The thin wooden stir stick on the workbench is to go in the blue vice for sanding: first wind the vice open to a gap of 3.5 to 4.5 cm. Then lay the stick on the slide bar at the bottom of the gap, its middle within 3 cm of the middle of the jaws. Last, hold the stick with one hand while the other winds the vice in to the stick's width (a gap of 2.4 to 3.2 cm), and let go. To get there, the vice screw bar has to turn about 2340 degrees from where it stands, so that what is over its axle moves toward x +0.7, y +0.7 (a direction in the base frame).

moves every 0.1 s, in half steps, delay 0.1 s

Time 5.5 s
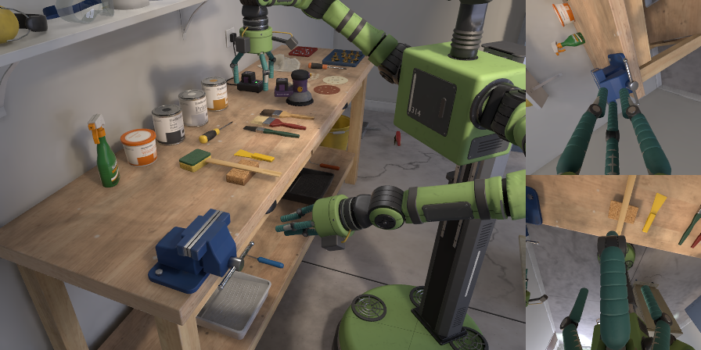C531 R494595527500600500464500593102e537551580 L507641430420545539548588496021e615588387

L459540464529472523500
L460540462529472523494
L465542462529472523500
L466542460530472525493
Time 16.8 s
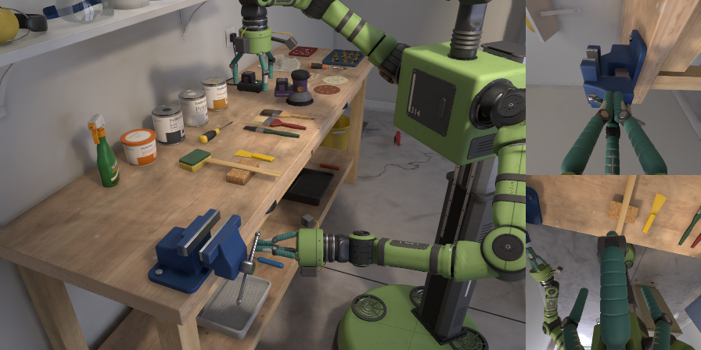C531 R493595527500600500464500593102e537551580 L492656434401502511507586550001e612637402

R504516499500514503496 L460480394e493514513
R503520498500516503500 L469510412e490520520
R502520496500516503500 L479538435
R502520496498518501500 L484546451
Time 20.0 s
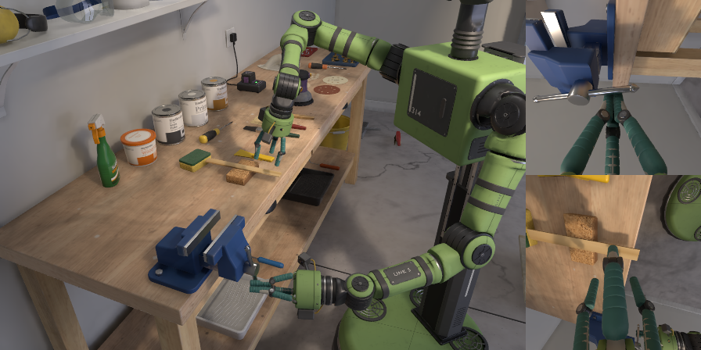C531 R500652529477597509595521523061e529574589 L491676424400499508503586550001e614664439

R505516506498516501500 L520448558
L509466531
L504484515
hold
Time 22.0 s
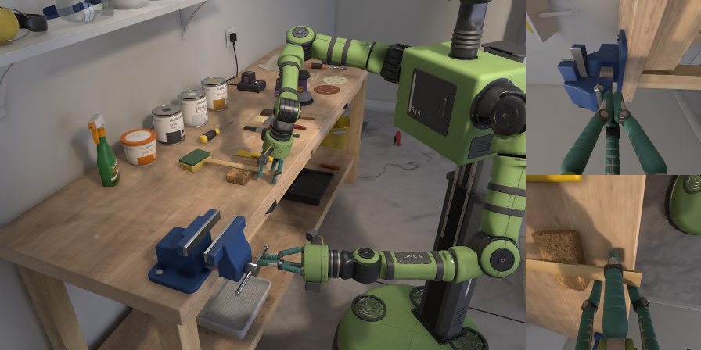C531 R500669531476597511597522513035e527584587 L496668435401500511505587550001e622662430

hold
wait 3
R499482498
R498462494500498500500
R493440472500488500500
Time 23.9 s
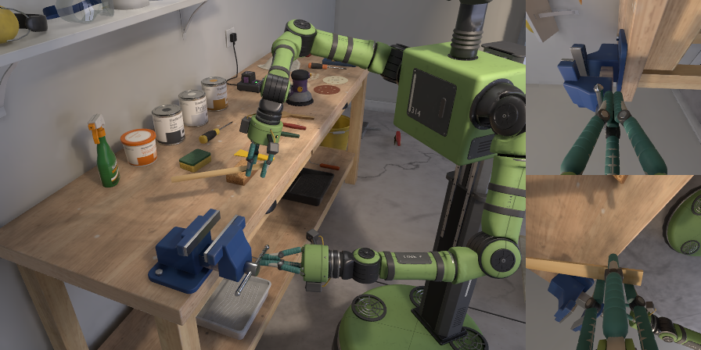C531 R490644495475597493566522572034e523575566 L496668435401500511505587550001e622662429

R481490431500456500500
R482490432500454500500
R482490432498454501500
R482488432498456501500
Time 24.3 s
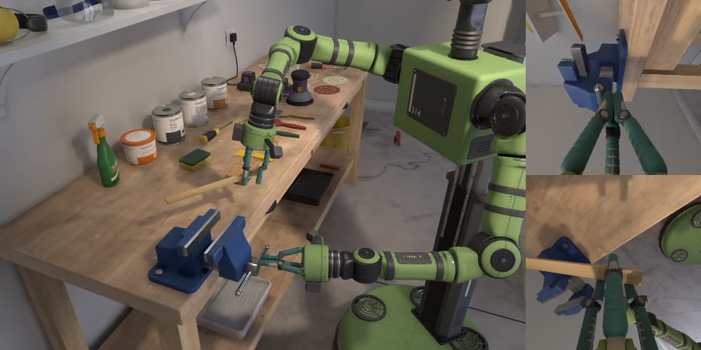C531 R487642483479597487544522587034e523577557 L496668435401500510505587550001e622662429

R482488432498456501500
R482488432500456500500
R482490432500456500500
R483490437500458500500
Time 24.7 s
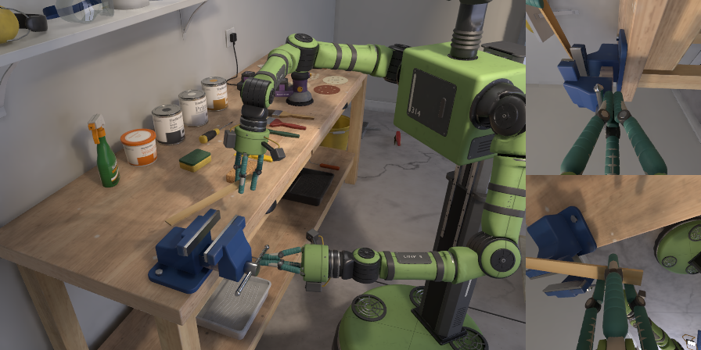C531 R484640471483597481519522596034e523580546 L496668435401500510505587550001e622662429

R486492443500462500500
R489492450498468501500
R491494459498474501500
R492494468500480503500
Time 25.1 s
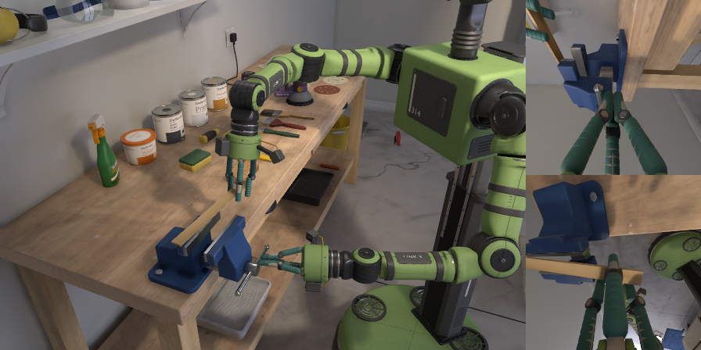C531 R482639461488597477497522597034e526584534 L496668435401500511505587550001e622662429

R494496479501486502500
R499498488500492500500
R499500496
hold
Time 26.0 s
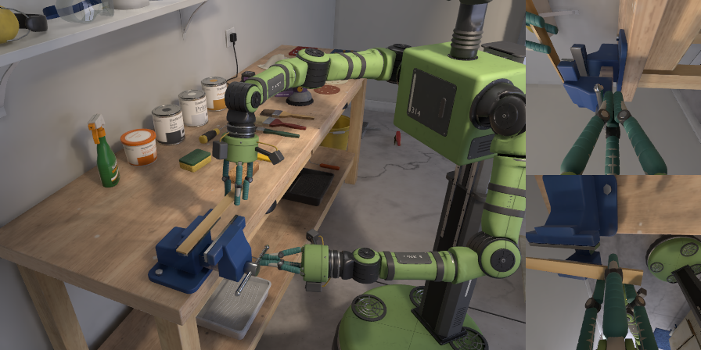C531 R481638457490597476489523597034e529585526 L496668435401500511505587550001e622662429

R497564505
R495570504500500500500
R496572501
R498566501
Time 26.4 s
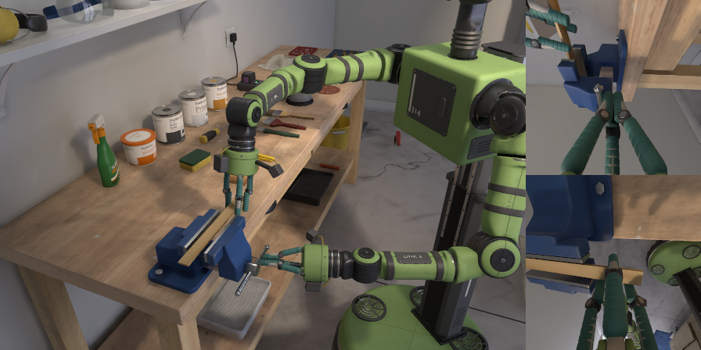C531 R480649458489596476488523597034e528590528 L496668435401500511505587550001e622662429

R498556501
R498540501
R498528501
hold
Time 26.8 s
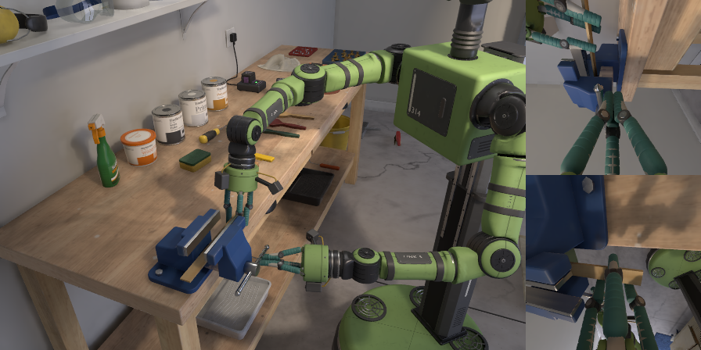C531 R480659458489596476488523597034e528596528 L496668435401500511505587550001e622662429

hold
R498502501
hold
hold
L496514495
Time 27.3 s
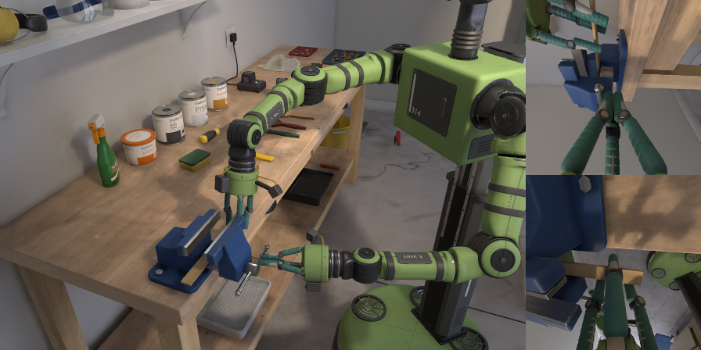C531 R480661458489596475488523597034e528597527 L496668435401500511505587550001e622662429

L493530488
L483552462
L471556437
L460534410
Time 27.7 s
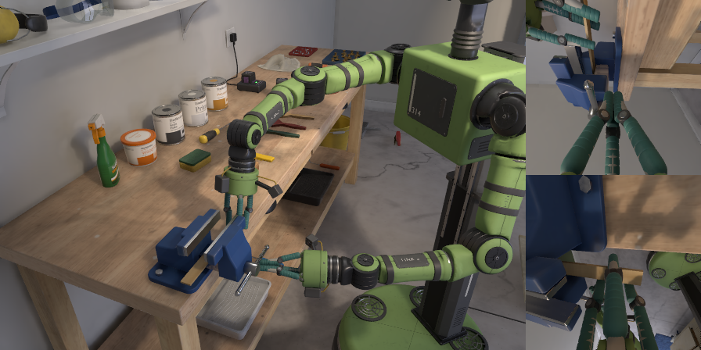C531 R480661458489596475488523597034e528597527 L495672433401500511505587550001e620665437

L454498399
L460466410
L471450434
L483452462
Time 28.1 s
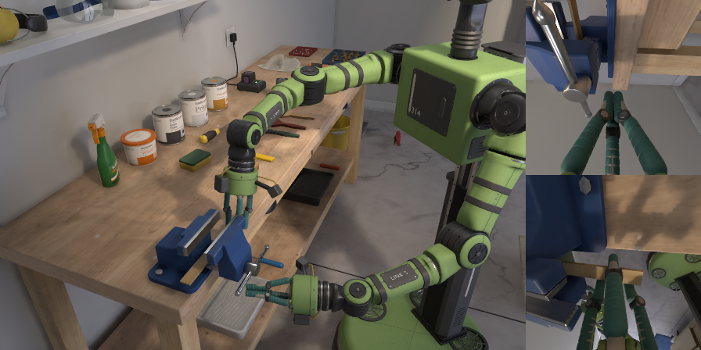C531 R480661458489596475488523596034e528597528 L487674416401499511505587550001e608660436

L491458479
L494452487
L494436487
L498416497
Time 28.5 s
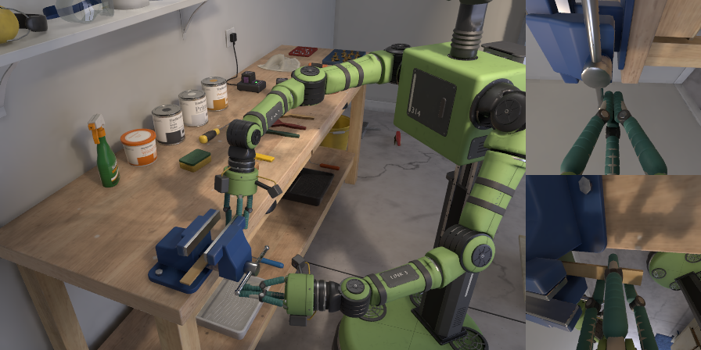C531 R480661458489596475488523597034e528597528 L485668412401501511506587550001e607657429

L504410515
L510416535
L514432550
L519456556
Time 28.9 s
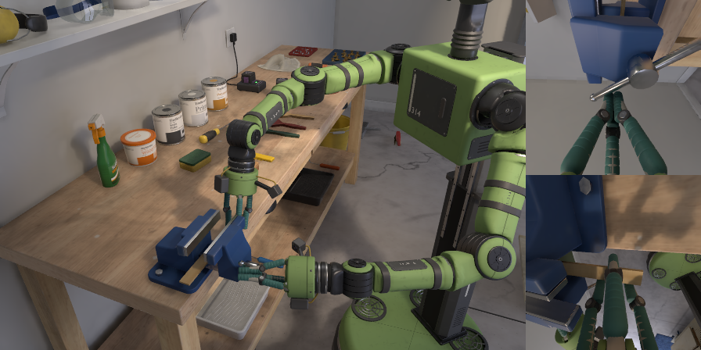C531 R480661458489596476489523597034e528597527 L486655413401502510506587549001e612652416

L523484558
L524498553
L524504557
L532522574
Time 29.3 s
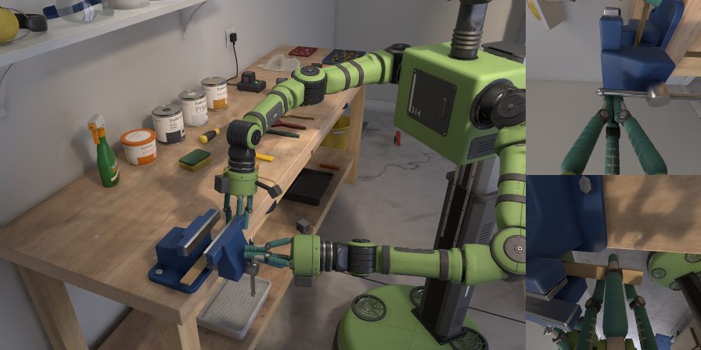C531 R480661458489596475488523597034e528597528 L489649421400500509504587550001e614637402

L538544590
L534582585
L522616564
L500632516e492552552
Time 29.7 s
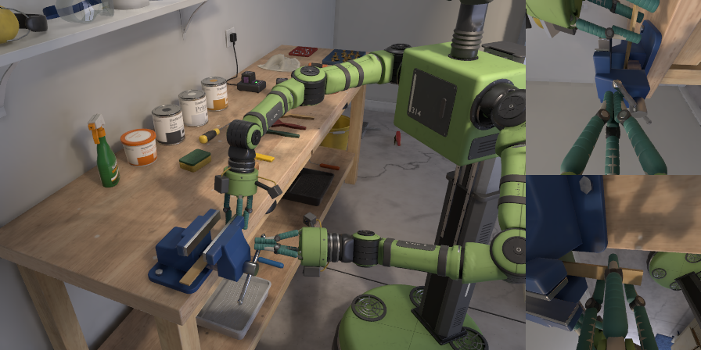C531 R480661458489596476489523597034e528597527 L494654432400499509503587550001e615640403

L482632471e468520533
L466604430e445484510
L455572401
L450522384
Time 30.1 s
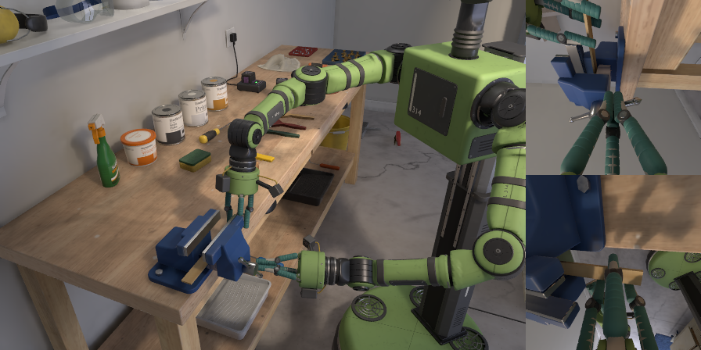C531 R480661459489596476488523597034e528597527 L493673432401497511503587549001e611645410

L450474381
L461426401
L473392427
L488384466
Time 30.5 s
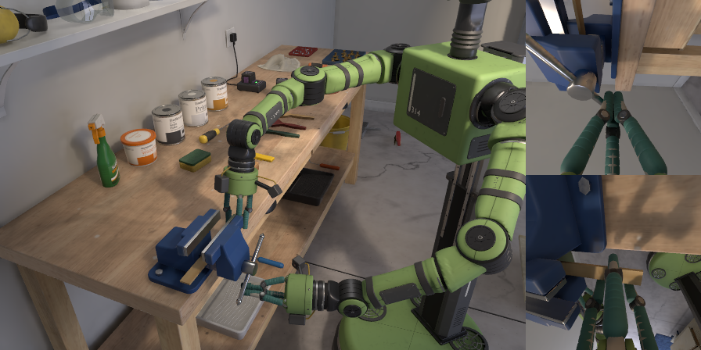C531 R480661458489596475488523597034e528597527 L485672416401500513507587549001e602636406

L502384503
L516406536e548528496
L524440560e540528502
L526464571e522508496
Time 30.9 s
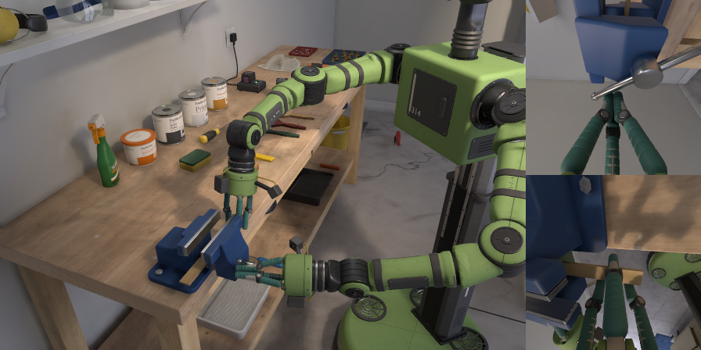C531 R480661458489596476489523597034e528597527 L485654413401501510506586550001e609634401

L528482577
L531504585
L538530600
L537570596
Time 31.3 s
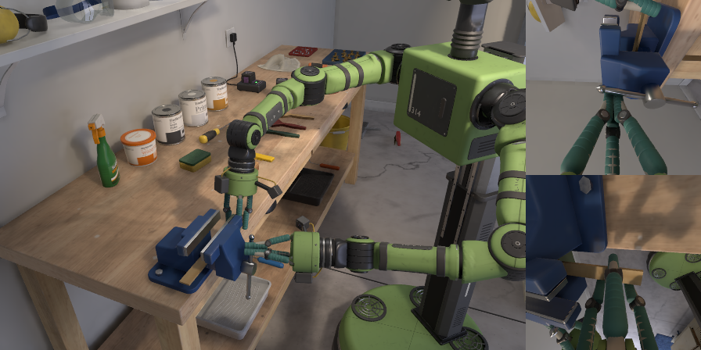C531 R480661458489596476489523597034e528597527 L489649424400500509504587550001e612634400

L528608577
L508628537e498560552
L490636490e479538544
L472616445e456504525
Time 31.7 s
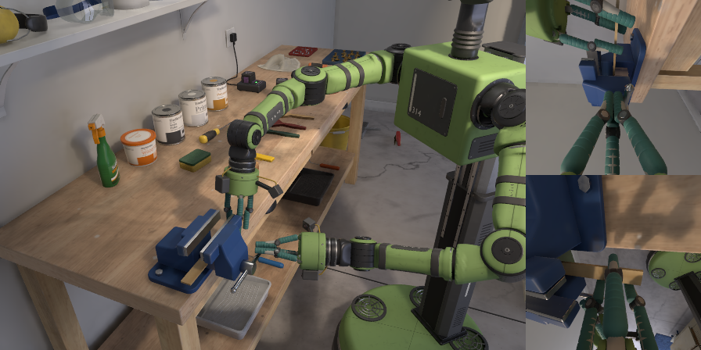C531 R480661458489596476488523597034e528597527 L494662436400497509502587550001e613643407

L458588411
L451542389
L451492383
L461462406
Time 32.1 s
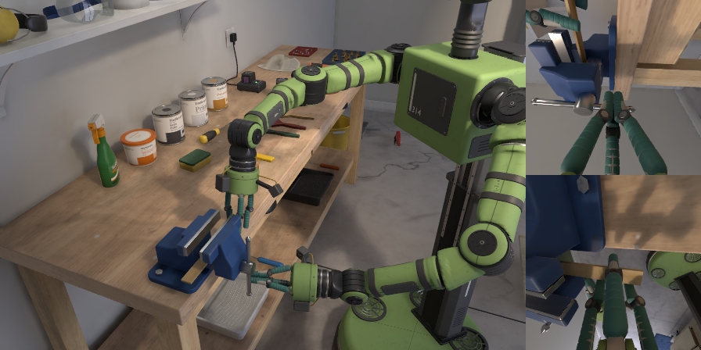C531 R480661459489596476488523597034e528597527 L488676426401498512504587550001e604641410

R500500497 L477454435
L488466461
L495478481
hold
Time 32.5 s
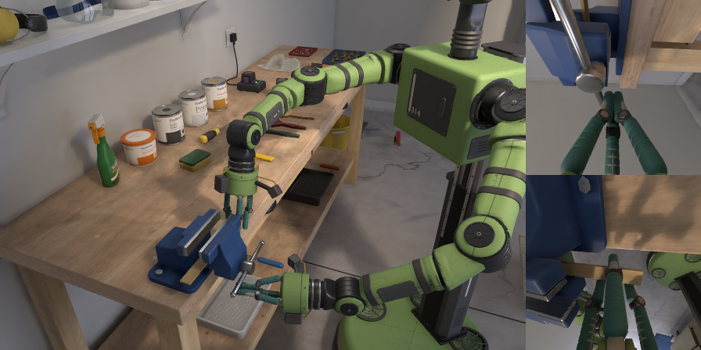C531 R480661458489596476488523597034e528597527 L483669414401500511506587550001e601635406

hold
hold
hold
hold
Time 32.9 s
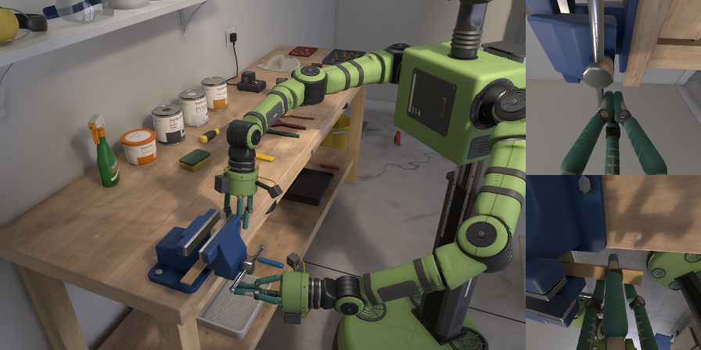C531 R480661458489596476488523597034e528597527 L483668413401500510505587550001e601634405

hold
L500504503
hold
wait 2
R500500500500500500514 L503502500
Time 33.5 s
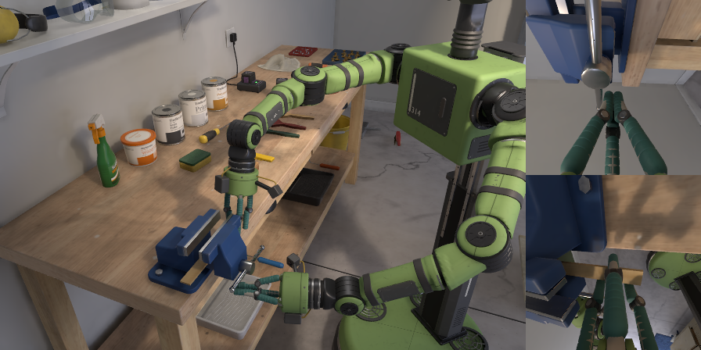C531 R480661458489596476488523597034e528597527 L483668413401500511505587550001e601634406

L511508501
L527512502500500500510
L556508497500500500507
R501498502 L582498491500500500540
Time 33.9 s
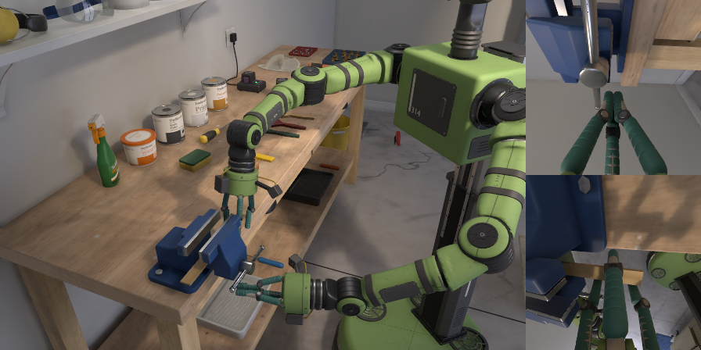C531 R480661458489596476488523597048e528597527 L484669414401500511505587550003e602635405

R504488505 L597486487500500500540
R507472512500500500507 L594476490500500500540
R509452521 L576474493498500501540
R512436531500500500523 L553478496500500500526
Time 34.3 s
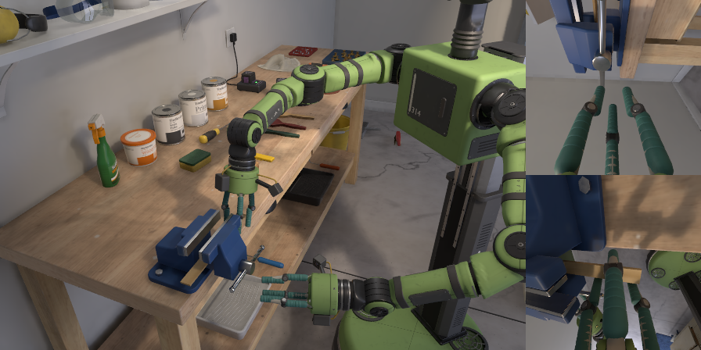C531 R480659459489596476488523597048e527596529 L500668412401500510506587550044e617634398

R517422538 L527486499
R520414545500500500519 L510492500
R522414544e490436561 L503500500
R519420541502500499509e497444551
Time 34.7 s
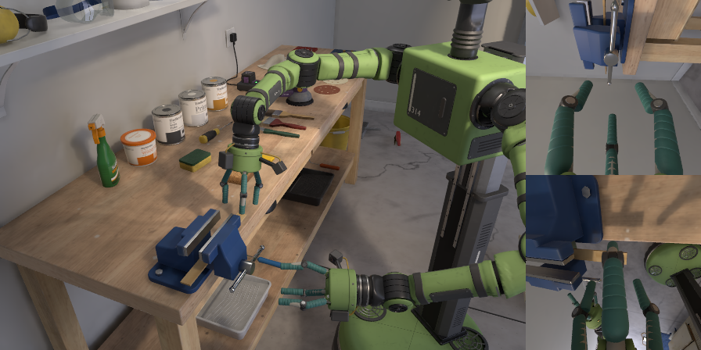C531 R483647465489596476488523597081e524587540 L507665411401501510506587550070e624632395

R515438532
R510458523
R504478512
hold
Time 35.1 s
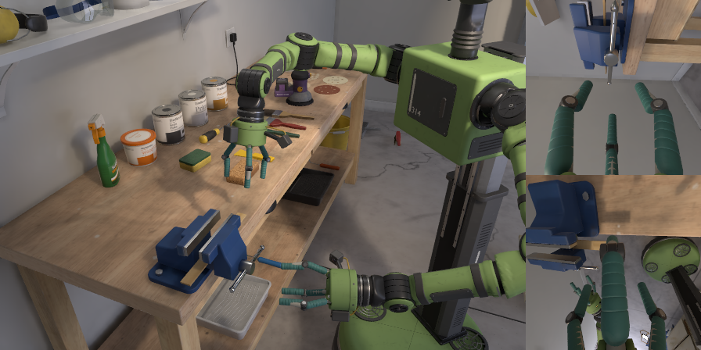C531 R486635471489596476488523597090e523579548 L507665411401500510505587550070e624632395

hold
hold
hold
hold
hold
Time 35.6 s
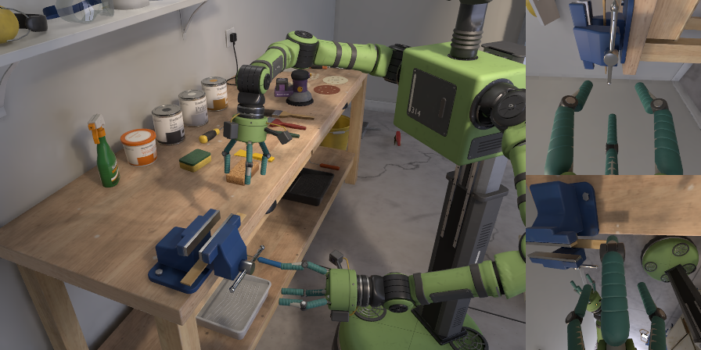C531 R486633472489597476488522597090e523579548 L507665411401500510506587550070e624632395

L500498500
hold
hold
hold
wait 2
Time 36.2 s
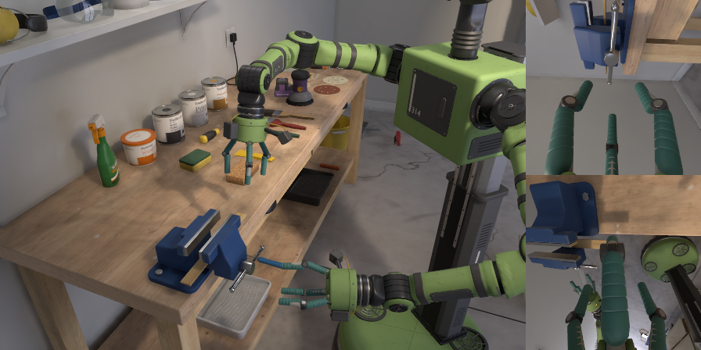C531 R486633472489597476488522597090e523579548 L507665411401501510506587550070e624632395

hold
hold
hold
hold
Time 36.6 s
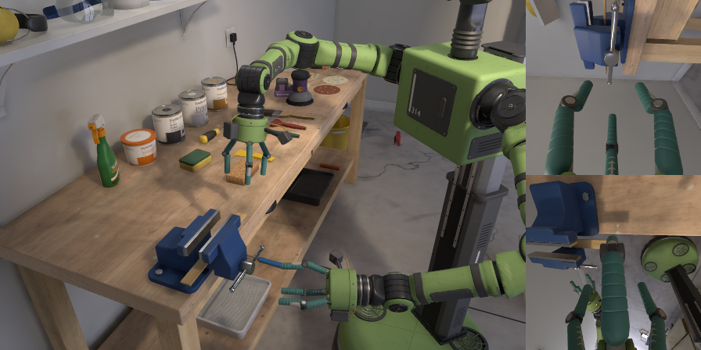C531 R486634472489597476488522597090e523579548 L507665411401500510506587550070e624632395

hold
hold
hold
hold
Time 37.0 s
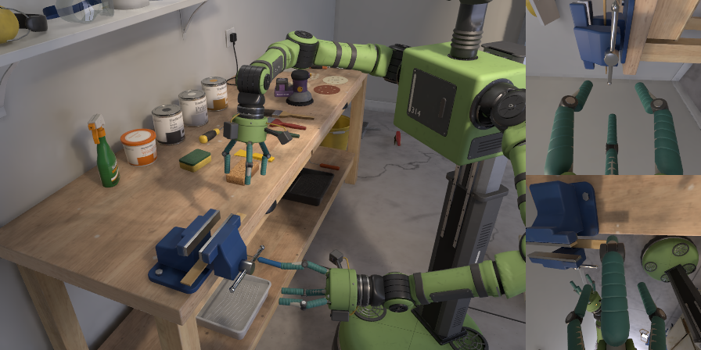C531 R486634472489597476488522597090e523579548 L507665411401500510506587550070e624632395

done
